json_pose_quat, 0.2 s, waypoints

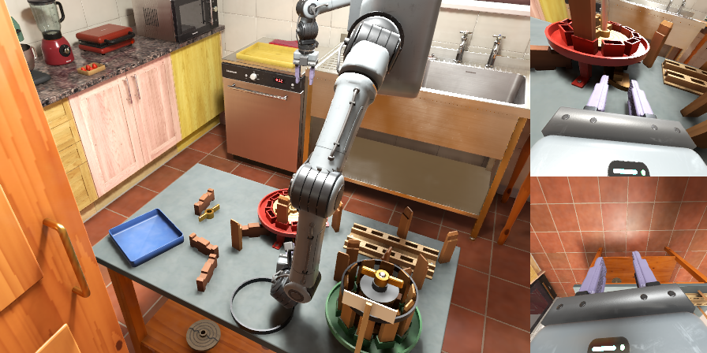R 329 -421 1101, 0 0 -100, -100 1 0, 48. L 159 298 843, 6 -97 -24, -100 -7 0, 37. Base. Camera -6 1154 1731, 25 -78 -58, -95 -31 0
{"right": {"position": [0.329, -0.421, 1.101], "rotation": [0.002, -0.703, 0.711, 0.001], "gripper": 0.048}, "left": {"position": [0.159, 0.298, 0.843], "rotation": [0.421, 0.575, -0.539, 0.449], "gripper": 0.037}, "base": [0.000, 0.000, 0.000]}

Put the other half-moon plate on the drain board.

{"left": {"position": [0.160, 0.291, 0.842]}}
